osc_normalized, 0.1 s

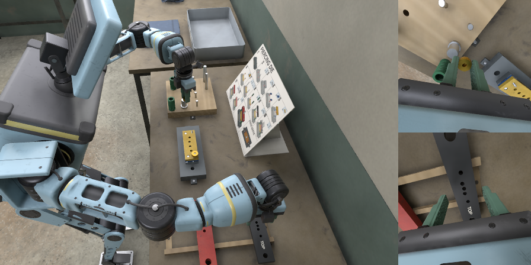R 677 -338 889, 0 0 -100, 100 0 0, 66. L 484 236 936, 0 1 -100, 40 -92 -1, 23. Base. Camera 446 -709 1757, 7 66 -75, 99 -11 -1

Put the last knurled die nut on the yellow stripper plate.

[0.000, 0.000, 0.000, 0.000, 0.000, 0.000, -0.20, 0.008, -0.174, 0.006, -0.002, -0.003, 0.247, 1.00, 0.000, 0.000, 0.000]
